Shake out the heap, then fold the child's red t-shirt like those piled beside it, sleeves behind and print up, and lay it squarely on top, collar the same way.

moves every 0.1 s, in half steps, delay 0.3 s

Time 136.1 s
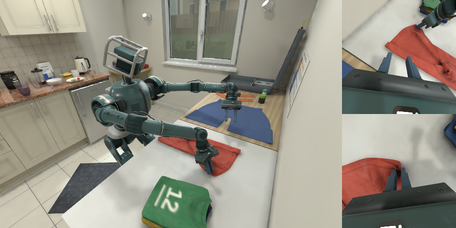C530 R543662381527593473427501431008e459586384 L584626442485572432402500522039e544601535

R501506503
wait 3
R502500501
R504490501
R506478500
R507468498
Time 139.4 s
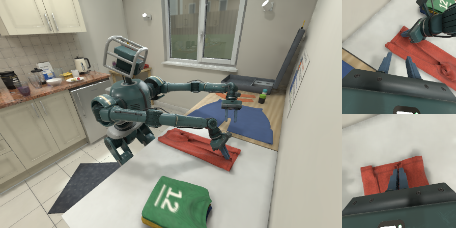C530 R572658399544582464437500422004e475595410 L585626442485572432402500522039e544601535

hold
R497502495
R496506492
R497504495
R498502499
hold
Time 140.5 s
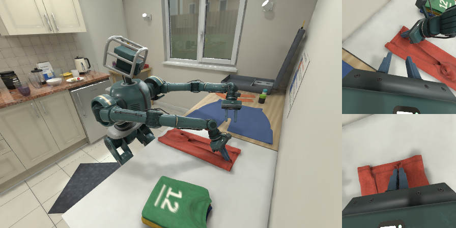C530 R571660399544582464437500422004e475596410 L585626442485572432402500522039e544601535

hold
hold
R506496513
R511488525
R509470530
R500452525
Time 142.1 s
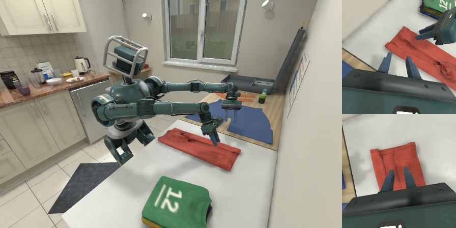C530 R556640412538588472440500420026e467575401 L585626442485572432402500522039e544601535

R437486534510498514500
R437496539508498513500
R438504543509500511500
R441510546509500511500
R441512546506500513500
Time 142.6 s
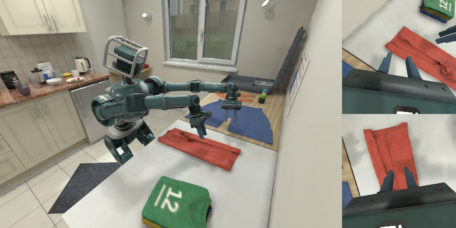C530 R538634420529594480443500418029e460567394 L584626442485572432402500522039e544601535

R440512548506500513500
R440512548509500511500
R444510545509500511500
R454508538506500508500
R467506529504500508500
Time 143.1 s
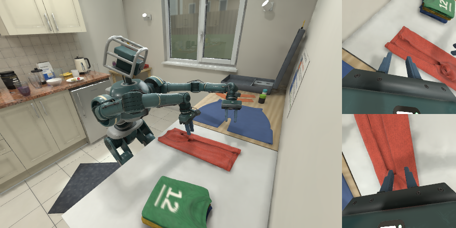C530 R522636433519597487443500418029e457564392 L585626442485572432402500522039e544601535

R482504515
hold
hold
hold
R500504500502494501500
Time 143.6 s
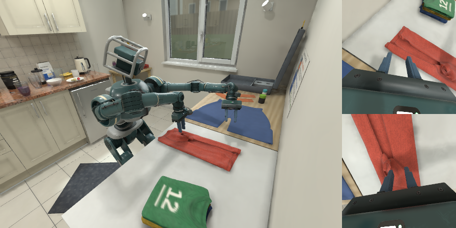C530 R511638441512599492443500418029e457564392 L585626442485572432402500522039e544601535

R498510499501486503497e501504498
R498516499501476504500
R497520501502470507500
R497524501502468507500
R496522499502468507497
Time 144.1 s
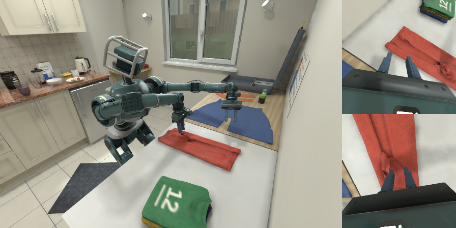C530 R511640441510599494452500412026e457565391 L584626442485572432402500522039e544601535

R496522499502468507500
R496522501503468505500
R496522501503466505500
R496522501500466506497
R497522501500468506500
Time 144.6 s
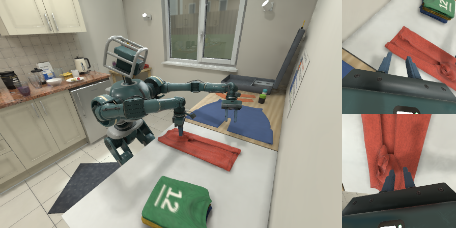C530 R510646441505600498478499403023e458570389 L585626442485572432402500522039e544601535

R499522502502470507500
R503524505501480504500
R506526513
R511526518500498500500
R513526519
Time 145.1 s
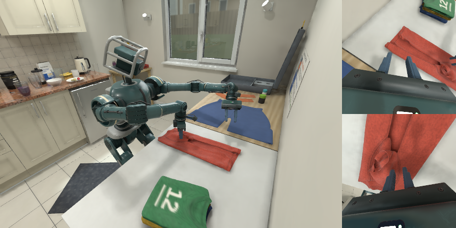C530 R509652442500600500508500400020e460576389 L585626442485572432402500522039e544601535

R517522520
R519516521
R519510525
R521506526
R523504526
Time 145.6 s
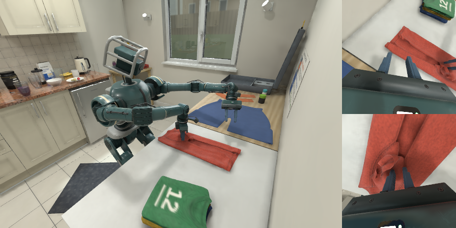C530 R513658447500600500510500400020e464581393 L585626442485572432402500522039e544601535

R525504527
R522502528
R522500528
R521498528
R519494525
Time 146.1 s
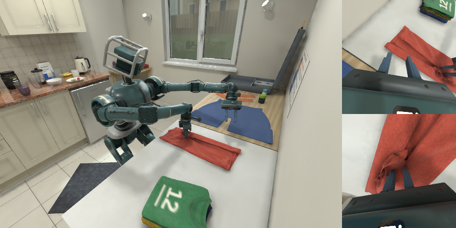C530 R519660454500600500509500400020e469584401 L584626442485572432402500522039e544601535

R515484518
R512476510
R510470503
R509470499501500498503
R503472490501500496500
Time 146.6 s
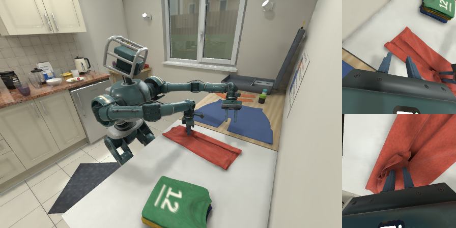C530 R524658460500600500509500400020e473585408 L585626442485572432402500522039e544601535

R498474480502500494503
R497474476500498494500
R498476474500498494500
R497476476500498494500
R495476475502498494505
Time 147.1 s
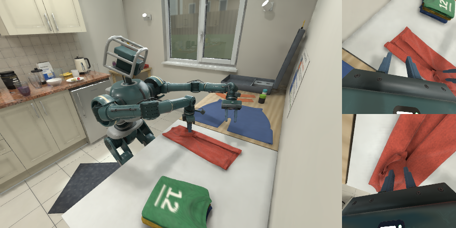C530 R524650457503600501510500400026e471581406 L584626442485572432402500522039e544601535

R496476473502498494500
R496476473500498494503e480478477
R495476475500498494500
R497476476500500494500
R498482480501500496500
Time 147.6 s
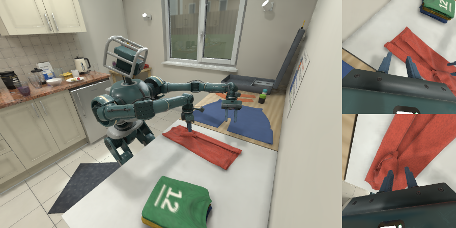C530 R524643450509600502512501401034e467577399 L585626442485572432402500522039e544601535

R498486487501498498500
hold
hold
hold
R496502501501498498500 L489502507503504499500
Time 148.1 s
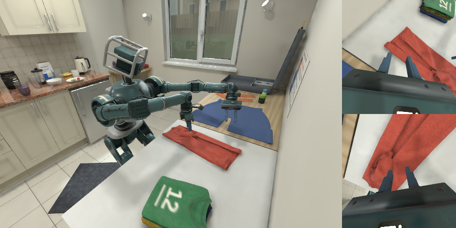C530 R523638445513599502513500401034e462573394 L585626442485572432402500522039e544601535

R489504503501494498503 L474506515505506497500
R484504505501488496500 L460510525507508498500
R479506506501484496505 L450512532507510498500
R477506507501482496500 L444514537508512496500
R479506508501484496500 L444514537509512497500
